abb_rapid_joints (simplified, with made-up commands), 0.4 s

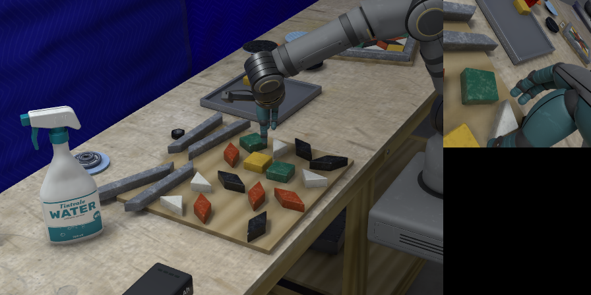R joints -60 19 -24 99 -29 76 117, 424 158 75, 2 0 -100, 33 -94 1, 54, tips 13 6 105, 20 73 106, 5 73 105. Torso joints 510. Base. Camera -267 1331 802, 50 -72 -49, -83 -55 -4
MoveAbsJ [-59.6,18.9,-24.4,99.1,-29.1,76.4,117.0], v10, fine, tool0;
g_MoveTo 53.9;
Set_thumb [12.9,6.0,104.6];
Set_index [20.1,72.5,105.6];
Set_middle [5.5,72.6,105.4];
Set_torso [510.3];
Set_base [0.0,0.0,0.0];

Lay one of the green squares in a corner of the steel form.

MoveAbsJ [-65.2,23.0,-21.2,94.6,-20.4,87.9,132.9], v200, fine, tool0;
g_MoveTo 54.1;
Set_thumb [12.9,5.3,104.6];
Set_index [20.1,73.0,105.6];
Set_middle [5.4,73.0,105.4];
